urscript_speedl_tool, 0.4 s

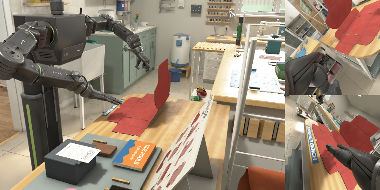R -178 487 1125, 15 99 6, 91 -16 38, 42, tips 60 70 75, 28 121 81, 5 130 85, -20 123 80, -42 104 69. L 6 422 1593, -5 100 3, -80 -6 60, 30, tips 13 -10 91, 13 -69 92, 5 -36 63, -8 -34 55, -18 -33 50. Base. Camera 535, 1 34 94, 100 -2 0

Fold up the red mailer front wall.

speedl(in_tool([0.000, 0.000, 0.000, 0.00, 0.00, 0.00]), a=5) # right
rq_move(0) # right
set_thumb([-0.124, -0.176, 0.059]) # right
set_index([-0.018, -0.069, 0.046]) # right
set_middle([0.002, -0.088, 0.049]) # right
set_ring([0.026, -0.219, -0.061]) # right
set_little([0.058, -0.178, -0.044]) # right
speedl(in_tool([0.000, 0.000, 0.000, 0.00, 0.00, 0.00]), a=5) # left
rq_move(159) # left
set_thumb([0.000, 0.000, 0.000]) # left
set_index([0.000, 0.000, 0.000]) # left
set_middle([0.000, 0.000, 0.000]) # left
set_ring([0.000, 0.000, 0.000]) # left
set_little([0.000, 0.000, 0.000]) # left
set_base([0.000, 0.000, 0.000])
